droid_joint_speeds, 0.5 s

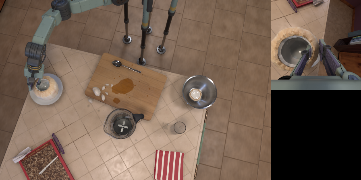R joints 7 101 -65 62 -110 88 -7, 905 300 187, 51 23 -83, 78 -53 33, 20. Torso joints 612. Camera 601 824 1335, -12 -20 -97, -86 51 0

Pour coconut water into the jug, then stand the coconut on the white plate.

[0.10, -0.16, -0.09, -0.04, -0.01, -0.06, -0.04, 0.91, 0.000]
